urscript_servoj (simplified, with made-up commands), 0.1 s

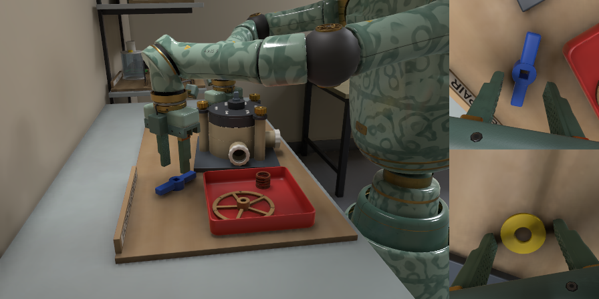R joints 91 37 -97 100 -129 94 92, 501 -166 24, 0 0 -100, -83 -56 0, 66. L joints 90 18 -82 53 113 -106 -68, 644 167 69, -1 -2 -100, -70 72 0, 47. Torso joints 252. Base. Camera 621 858 372, -11 -92 -37, -99 12 -2
right: servoj([1.5841, 0.6463, -1.6917, 1.7385, -2.2512, 1.6393, 1.6033])
right: rq_move(102)
left: servoj([1.5788, 0.3119, -1.4229, 0.9243, 1.9754, -1.8513, -1.1833])
left: rq_move(147)
set_torso([0.252])
set_base([0.000, 0.000, 0.0000])

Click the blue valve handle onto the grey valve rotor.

right: servoj([1.5850, 0.6455, -1.6912, 1.7360, -2.2496, 1.6403, 1.6007])
right: rq_move(195)
